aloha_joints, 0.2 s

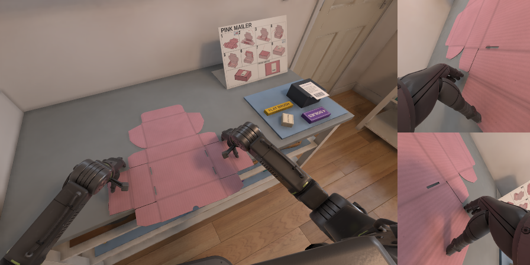R joints 16 32 -29 102 16 -70 13, 521 -224 13, 0 -22 -98, 96 26 -6, 81, tips 13 -11 103, 17 88 104, 3 88 105, -11 90 102, -24 88 86. L joints 12 37 -33 114 14 -74 22, 470 208 20, -1 21 -98, -96 26 6, 81, tips 13 11 103, 17 -88 104, 3 -90 105, -11 -90 102, -24 -88 86. Torso joints 757. Base. Head -11 50. Camera 128 -14 622, 62 -13 -77, -20 -98 0
[0.207, 0.641, -0.571, 1.983, 0.249, -1.297, 0.386, 1.00, 0.013, 0.011, 0.103, 0.017, -0.088, 0.104, 0.003, -0.090, 0.105, -0.011, -0.090, 0.102, -0.024, -0.088, 0.086, 0.288, 0.550, -0.500, 1.778, 0.285, -1.224, 0.235, 1.00, 0.013, -0.011, 0.103, 0.017, 0.088, 0.104, 0.003, 0.088, 0.105, -0.011, 0.090, 0.102, -0.024, 0.088, 0.086, 0.757, 0.000, 0.000, 0.000, -0.200, 0.880]

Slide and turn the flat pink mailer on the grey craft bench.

[0.185, 0.637, -0.579, 1.976, 0.225, -1.272, 0.395, 1.00, 0.013, 0.010, 0.103, 0.017, -0.090, 0.104, 0.003, -0.090, 0.106, -0.011, -0.090, 0.102, -0.024, -0.088, 0.086, 0.291, 0.547, -0.504, 1.767, 0.289, -1.233, 0.233, 1.00, 0.013, -0.010, 0.103, 0.018, 0.087, 0.105, 0.004, 0.083, 0.106, -0.011, 0.090, 0.102, -0.024, 0.088, 0.086, 0.756, 0.000, 0.000, 0.000, -0.199, 0.880]
